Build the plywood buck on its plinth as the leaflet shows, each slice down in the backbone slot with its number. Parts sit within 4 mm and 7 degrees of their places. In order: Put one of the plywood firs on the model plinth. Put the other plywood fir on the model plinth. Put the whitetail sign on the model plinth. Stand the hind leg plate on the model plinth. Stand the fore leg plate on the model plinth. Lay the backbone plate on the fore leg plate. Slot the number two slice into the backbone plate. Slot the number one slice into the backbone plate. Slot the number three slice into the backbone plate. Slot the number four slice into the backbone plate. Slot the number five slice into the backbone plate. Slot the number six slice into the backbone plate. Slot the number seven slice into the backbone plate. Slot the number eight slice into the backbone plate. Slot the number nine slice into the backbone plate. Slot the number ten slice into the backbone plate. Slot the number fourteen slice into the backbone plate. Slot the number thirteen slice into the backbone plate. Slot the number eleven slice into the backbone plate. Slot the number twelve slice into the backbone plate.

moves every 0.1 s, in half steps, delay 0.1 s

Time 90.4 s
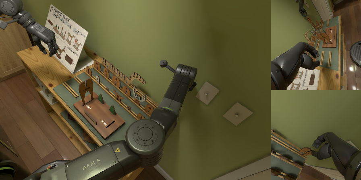C550 R575650377499600499567501575014t515532625i523561626m506561626r490540566l479539560e521601290 L416638411500600500401500516014t515468624i523439626m507438626r490460566l478461560e321610397

R501504496
R501498496500500500500
hold
hold
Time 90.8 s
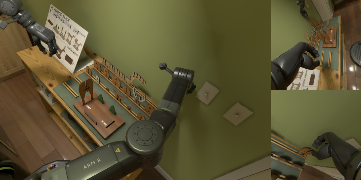C550 R576652376501600500569500572014t515532625i523561626m506561626r490540566l479539560e522602289 L416638410500600500401500516014t515468624i523439626m507438626r490460566l478461560e321610397

hold
hold
R499514496500502500500
R499528496
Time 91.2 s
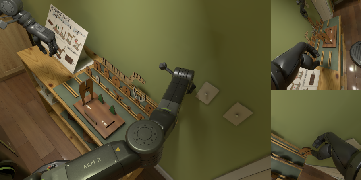C550 R576653377501600500569500572014t515532625i523561626m506561626r490540566l479539560e522602290 L416638411500600500401500516014t515468624i523439626m507438626r490460566l478461560e321610397

R499534496501502502500
R501528496
R501516496
hold
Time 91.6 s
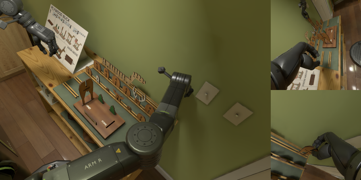C550 R576660376500600500570501571014t515532625i523561626m506561626r490540566l479539560e522606290 L416638411500600500401500516014t515468624i523439626m507438626r490460566l478461560e321610397

hold
Rt500504500i500497500m500497500
Rt500506500i500495500m500494500
Rt500506500i500494500
R499498498t500506500i500494500m500494500
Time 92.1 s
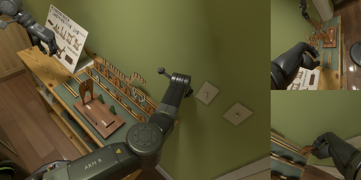C550 R576660376500600500570500571009t515535625i524559626m506559626r490540566l479539560e522606290 L416638411500600500401500516014t515468624i523439626m507438626r490460566l478461560e321610397

Rt500506500i500494500m500494500
Rt500504499i500498499m500498499
Rt501508496i499497498m500497497r500500498l500500499
Rt502513494i499496497m499496496r500500497l501500497
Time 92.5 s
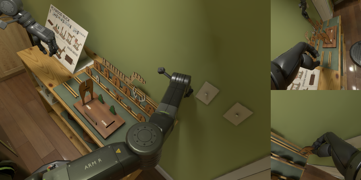C550 R576660377500600500570500571002t515537626i524554626m506554627r490540566l479539560e522606290 L416638411500600500401500516014t515468624i523439626m507438626r490460566l478461560e321610397

Rm499495497r500500497
Rt501512496i499495498r500500497l501501497
Rr500500497l501500497
Rt501511497r500500497l500500498
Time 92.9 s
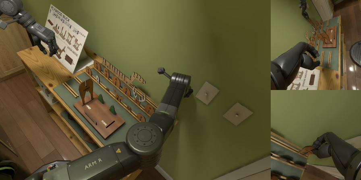C550 R576660377500600500570500571001t515539624i524555625m506555625r490540563l479539556e522606290 L416638411500600500401500516014t515468624i523439626m507438626r490460566l478461560e321610397

Rr500500497l500500498
R501494496
R501476496r500501497l500501498
R499454496500498500500
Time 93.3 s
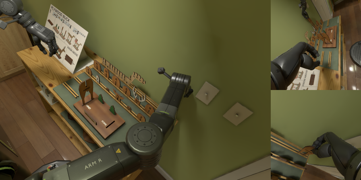C550 R576660377500600500570500571001t515539624i524555625m506555625r490540559l479539554e522606290 L416638411500600500401500516014t515468624i523439626m507438626r490460566l478461560e321610397

R494436494506486498500e507468481
R491426490511474497500r500501499l500501499
R480422481514468498500
R467426474514464498500
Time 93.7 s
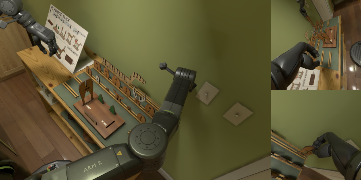C550 R575648376501600504563497577001t515539624i524555625m506555625r490541557l479540552e523600285 L416638411500600500401500516014t515468624i523439626m507438626r490460566l478461560e321610397

R457434467514464498500t501511496i498494498r499501499l500501499
R447444462516464497500
R437458457516464497500e517500413
R432468454514464498500e512506417
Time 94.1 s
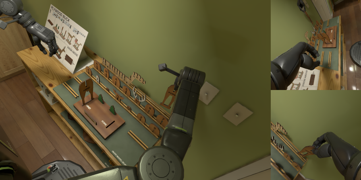C550 R567634371501599514541487590001t515539624i523555625m506555625r490542556l478542551e528598269 L416638410500600500401500516014t515468624i523439626m507438626r490460566l478461560e321610396

R429480453515464500500e508510422
R429490453515464500500e504522425
R429498451514464498500e502528432
R429502453514464498500e499530435 Le500494500
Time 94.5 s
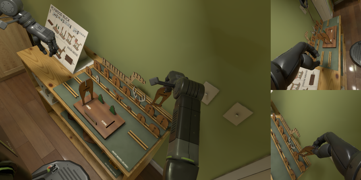C550 R552630361498597525516476596001t515539624i523555625m506555625r490542556l478542551e530600252 L416638410500600500401500516014t515468624i523439626m507438626r490460566l478461560e321610397

R427510451515464500500e497536436
R429514453515464500500e495534441
R432524454514464498500e493534448
R432524456514462498500e490532453
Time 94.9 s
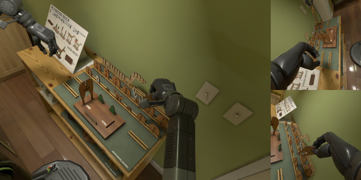C550 R537631352493594534491466594001t515539624i523555625m506555625r490542556l478542551e530606238 L416638410500600500401500516014t515468624i523439626m507438626r490460566l478461560e321609397

R432530456514462498500
R435532457515464500500
R437540458515464500500
R440546462512464498500
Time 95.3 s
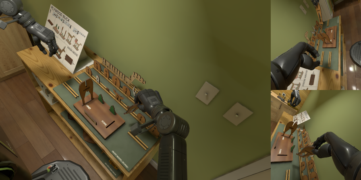C550 R523637343485590541466457584001t515539624i523555625m506555625r490542556l478542551e527613229 L416638410500600500401500516014t515468624i523439626m507438626r490460566l478461560e321610397

R448552466512466498500
R458552471512468498500
R471550480510472499500
R481542487508478500500
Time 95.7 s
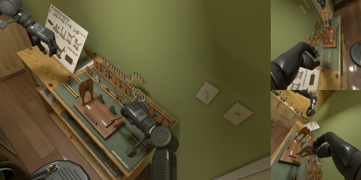C550 R511647336476586544446450568001t515539624i523555625m506555625r490542556l478542551e525620224 L416638410500600500401500516014t515468624i523439626m507438626r490460566l478461560e321610397

R492532494506484500500e501508504
R497520497504490499500e502504508
R499508498
R498504499
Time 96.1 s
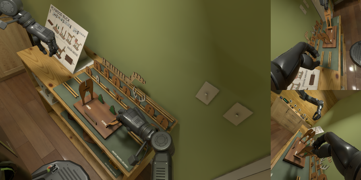C550 R509654334471584546438447558001t515539624i523555625m506555625r490542556l478542551e525623225 L416638410500600500401500516014t515468624i523439626m507438626r490460566l478461560e321610397

hold
R500498500
hold
hold
